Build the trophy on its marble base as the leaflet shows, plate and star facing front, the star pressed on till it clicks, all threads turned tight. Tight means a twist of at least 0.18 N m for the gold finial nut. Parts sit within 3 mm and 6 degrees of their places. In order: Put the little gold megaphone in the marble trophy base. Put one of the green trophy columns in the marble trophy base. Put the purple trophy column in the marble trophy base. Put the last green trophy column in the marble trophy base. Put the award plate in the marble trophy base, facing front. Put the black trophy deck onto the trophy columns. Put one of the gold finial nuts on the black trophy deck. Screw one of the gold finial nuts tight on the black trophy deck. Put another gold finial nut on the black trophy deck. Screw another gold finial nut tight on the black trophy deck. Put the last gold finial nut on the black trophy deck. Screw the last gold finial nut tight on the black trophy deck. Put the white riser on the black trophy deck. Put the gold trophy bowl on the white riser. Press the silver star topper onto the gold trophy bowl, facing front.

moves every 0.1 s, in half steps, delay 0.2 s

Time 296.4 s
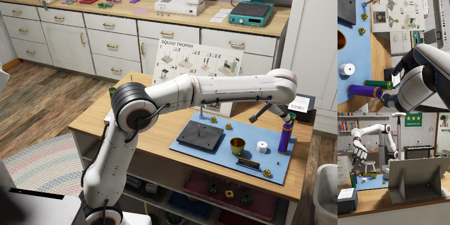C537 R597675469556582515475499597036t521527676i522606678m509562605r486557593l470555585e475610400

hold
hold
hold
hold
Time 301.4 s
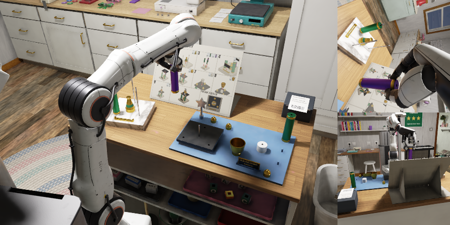C537 R492647528528581551412501547013t521542676i522587678m509564589r486560580l469559572e446602399

R411474551501478503500
R411476551501480503500
R410478552501482503500
R409478551502482501500t504524492r499501499
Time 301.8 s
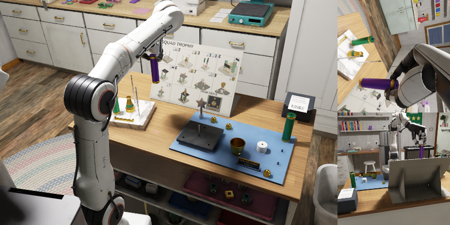C537 R472642539520582554406501533013t521542676i522587678m509564589r486560580l469559572e447604406

R411486551502484501500
R415492548503486504500
R440510533504490502500
R466522519
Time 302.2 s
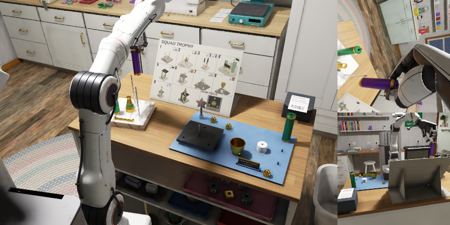C537 R452638550513582556402501522013t522542676i522587678m509564589r485561579l469559572e447606415

R488518507
R497506501
hold
hold
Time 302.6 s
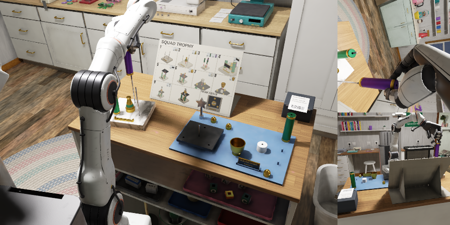C537 R448641553512581557402500520013t522542676i522587678m509564589r485561579l469559572e446606417

hold
hold
R501502498
R502502496
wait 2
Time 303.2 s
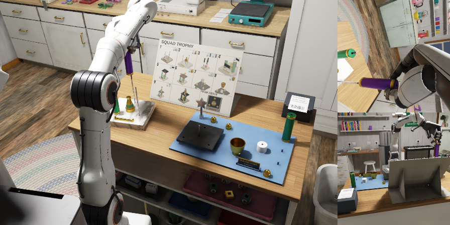C537 R448641553512581557402500520013t522542676i522587678m509564589r485561579l469559572e446606416

hold
R500506504
R503508508498500499500t502524493
R502508505
hold
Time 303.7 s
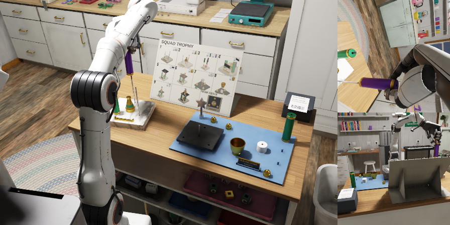C537 R448642554512581557402500520013t522542676i522587678m509564589r485561579l469559572e447607417

hold
hold
hold
R500504500503500499500
hold
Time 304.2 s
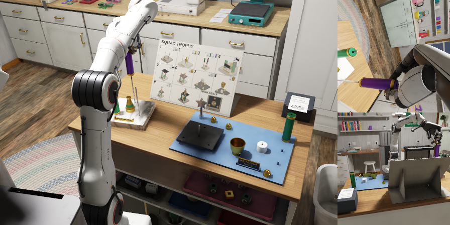C537 R448642554512582557402501520013t522542676i522587678m509564589r485561579l469559572e447607418

R501504498
R499506497
R499510497
R498510499
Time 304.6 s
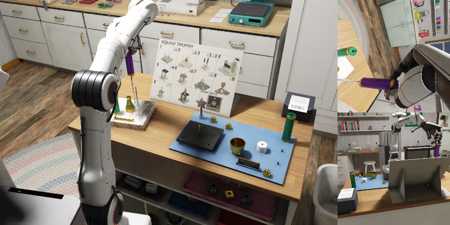C537 R449643554512581557402501520013t522542676i522587678m509564589r485561579l469559572e447606417

R500508500
R501508498
R501506498
hold
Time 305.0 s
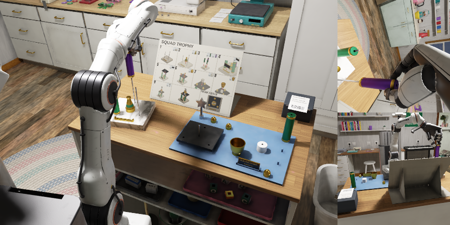C537 R448645554512581557402501520013t522542676i522587678m509564589r485561579l469559572e446606417

hold
R499520497
R499542497
R499558497
R498566499
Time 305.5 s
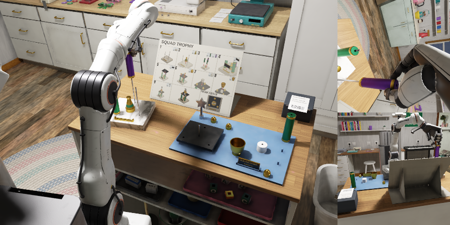C537 R448648554512581557402501520013t522542676i522587678m509564589r485561579l469559572e446606416

R498572499
R501570498
R501570498
R499572497
